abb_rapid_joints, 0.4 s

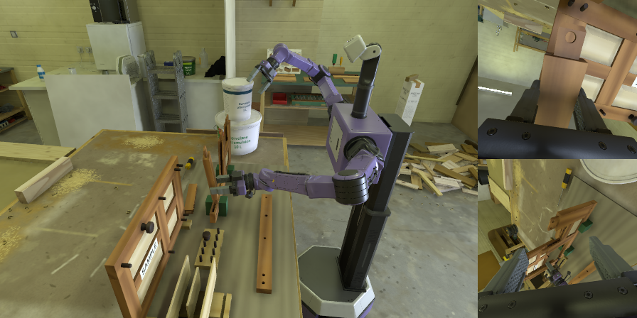R joints 153 64 63 105 96 80 71, 513 -227 452, 58 42 -70, -55 -43 -72, 94. L joints 122 66 41 118 -24 62 -77, 639 328 219, 99 12 -12, -13 99 -11, 50. Torso joints 786. Base. Camera 453 1203 866, 9 -86 -51, -100 -10 0
T_ROB_R: MoveAbsJ [153.1,63.8,63.4,104.6,96.5,80.4,71.4], vmax, fine, tool0;
T_ROB_R: g_MoveTo 93.7;
T_ROB_L: MoveAbsJ [122.0,66.2,40.7,117.7,-23.7,61.9,-76.5], vmax, fine, tool0;
T_ROB_L: g_MoveTo 49.7;
Set_torso [785.5];
Set_base [0.0,0.0,0.0];

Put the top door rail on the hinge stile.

T_ROB_R: MoveAbsJ [153.2,63.8,63.4,104.5,96.5,80.5,71.4], vmax, fine, tool0;
T_ROB_R: g_MoveTo 94.0;
T_ROB_L: MoveAbsJ [115.0,66.2,40.3,113.6,-44.1,58.8,-67.8], vmax, fine, tool0;
T_ROB_L: g_MoveTo 39.7;
Set_base [0.2,0.0,0.0];
